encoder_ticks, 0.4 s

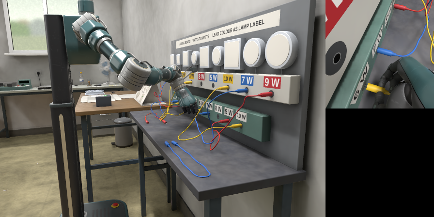R joints 38 45 -60 107 25 -91 153, 539 -191 855, 45 32 -83, 3 -94 -34, 1, tips 16 35 106, 19 56 108, 6 45 63, -10 43 56, -22 42 51. Torso joints 752. Base. Camera 125 -1269 1085, 22 96 -18, 97 -23 -3
2480,2558,1370,3262,2328,1017,3793,1,16,35,106,19,56,108,6,45,63,-10,43,56,-22,42,51,752,0,0,2048

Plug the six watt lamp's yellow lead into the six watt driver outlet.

2490,2544,1372,3240,2329,1021,3782,0,21,59,90,24,33,91,6,45,63,-10,42,56,-21,42,51,752,0,0,2048
